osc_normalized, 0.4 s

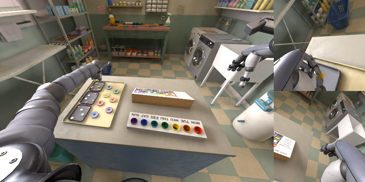R 568 -222 339, 0 0 -100, 100 0 0, 96, tips 15 -12 123, 21 106 124, 4 106 125, -13 107 122, -28 104 102. L 663 556 44, 0 0 -100, -49 -87 0, 0, tips 17 -35 106, 19 -55 108, 7 -45 65, -10 -42 58, -22 -41 52. Base. Head 20 42. Camera 129 29 554, 70 25 -67, 34 -94 0

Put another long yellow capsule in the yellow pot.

[0.000, 0.000, 0.000, 0.000, 0.000, 0.000, -1.00, 0.000, 0.000, 0.000, 0.000, 0.000, 0.000, 0.000, 0.000, 0.000, 0.000, 0.000, 0.000, 0.000, 0.000, 0.000, -0.081, -0.288, 0.358, 0.002, -0.006, -0.104, 0.99, 0.000, 0.000, 0.000, 0.000, 0.000, 0.000, 0.000, 0.000, 0.000, 0.000, 0.000, 0.000, 0.000, 0.000, 0.000, 0.000, 0.000, 0.000, 0.000, 0.000]
